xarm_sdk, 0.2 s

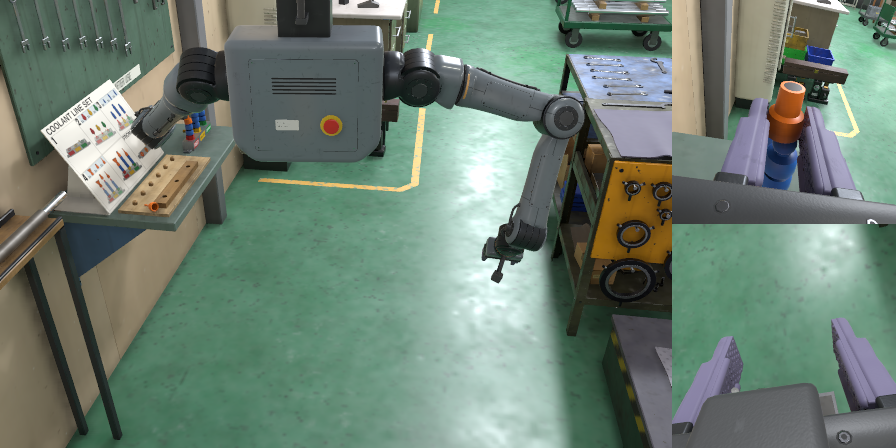R 146 -515 735, 67 -6 -74, -15 -99 -6, 70. L 769 487 960, 98 -12 -14, -12 -99 0, 26. Base. Camera -1357 -120 1791, 84 4 -53, 4 -100 -1
right.set_servo_cartesian([145.5, -514.6, 734.5, -175.7, -41.9, -11.4])
right.set_gripper_position(634)
left.set_servo_cartesian([769.0, 487.0, 959.7, 179.0, -81.9, -5.8])
left.set_gripper_position(231)
base.move(0.0, 0.0, 0.0)

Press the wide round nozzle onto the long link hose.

right.set_servo_cartesian([144.6, -516.7, 735.6, -175.8, -41.9, -11.3])
left.set_servo_cartesian([767.1, 483.3, 952.2, 177.6, -84.0, -4.6])
left.set_gripper_position(2)
